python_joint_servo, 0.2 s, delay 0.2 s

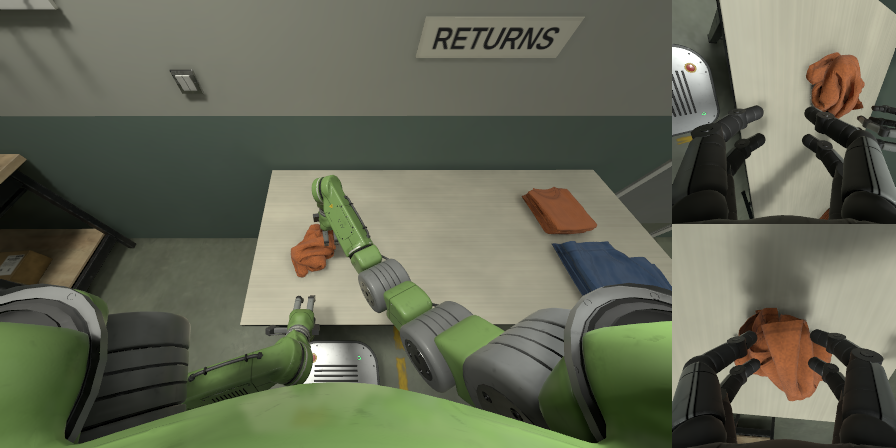R joints -26 20 22 56 138 122 -25, 535 26 125, 0 0 -100, -99 -17 0, 59, tips 18 -37 146, 18 37 147, -18 37 147, -18 -38 147. L joints -74 -50 14 128 117 98 45, 253 92 127, 56 -1 -83, 83 0 56, 45, tips 19 30 147, 18 -31 147, -18 -30 147, -18 31 147. Torso joints 839. Base. Head 0 57. Camera 102 2 872, 54 0 -84, 0 -100 0
right.servo_j([-0.454, 0.356, 0.383, 0.980, 2.411, 2.126, -0.444])
right.gripper.move(0.059)
right.move_thumb(0.018, -0.037, 0.146)
right.move_index(0.018, 0.037, 0.147)
right.move_middle(-0.018, 0.037, 0.147)
right.move_ring(-0.018, -0.038, 0.147)
left.servo_j([-1.288, -0.876, 0.245, 2.235, 2.043, 1.714, 0.789])
left.gripper.move(0.045)
left.move_thumb(0.019, 0.030, 0.147)
left.move_index(0.018, -0.031, 0.147)
left.move_middle(-0.018, -0.030, 0.147)
left.move_ring(-0.018, 0.031, 0.147)
torso.move(0.839)
base.move(0.000, 0.000, 0.000)
head.move(-0.001, 1.001)

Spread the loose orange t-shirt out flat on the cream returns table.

right.servo_j([-0.470, 0.377, 0.301, 0.940, 2.488, 1.979, -0.433])
right.gripper.move(0.064)
right.move_thumb(0.018, -0.040, 0.147)
right.move_index(0.018, 0.040, 0.147)
right.move_middle(-0.018, 0.040, 0.147)
right.move_ring(-0.018, -0.040, 0.147)
